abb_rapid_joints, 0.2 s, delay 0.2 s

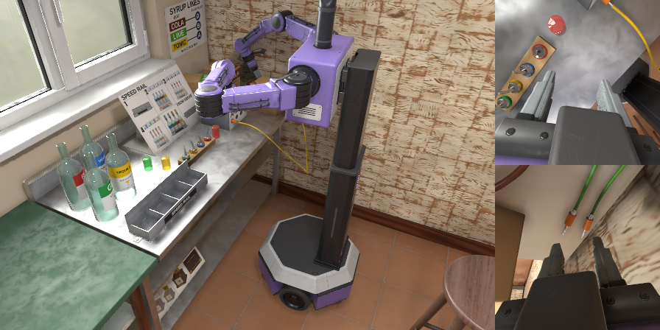R joints 107 24 -5 53 -1 -83 -18, 511 -529 886, -38 -24 -90, 50 -86 1, 41. L joints 90 43 85 119 -71 -84 35, 435 59 973, 11 -24 -97, -91 -42 0, 59. Torso joints 789. Base. Camera -244 1373 1737, 33 -74 -59, -92 -40 -1
T_ROB_R: MoveAbsJ [107.1,24.0,-5.5,53.4,-1.3,-82.6,-18.3], vmax, fine, tool0;
T_ROB_R: g_MoveTo 41.4;
T_ROB_L: MoveAbsJ [89.9,43.5,84.9,119.0,-71.5,-83.7,35.2], vmax, fine, tool0;
T_ROB_L: g_MoveTo 59.2;
Set_torso [789.4];
Set_base [0.0,0.0,0.0];

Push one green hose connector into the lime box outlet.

T_ROB_R: MoveAbsJ [93.9,28.3,-1.9,35.4,15.8,-97.6,2.2], vmax, fine, tool0;
T_ROB_R: g_MoveTo 45.4;
